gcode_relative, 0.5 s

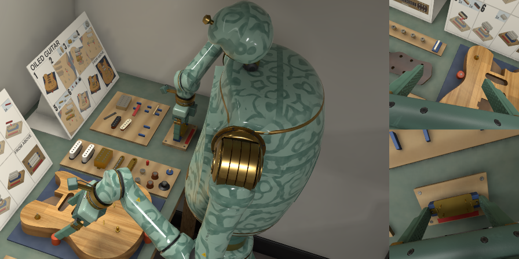R 202 -409 34, 0 -1 -100, -20 -98 1, 90. L 446 181 156, 65 0 -76, 0 -100 -1, 110. Base. Camera 125 1158 1341, 1 -77 -64, -99 -11 11

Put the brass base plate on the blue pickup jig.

T1 G91 G1 X-0.1 Y0.2 Z-1.2 A-0.3 B-0.1 C0.0 S105.2
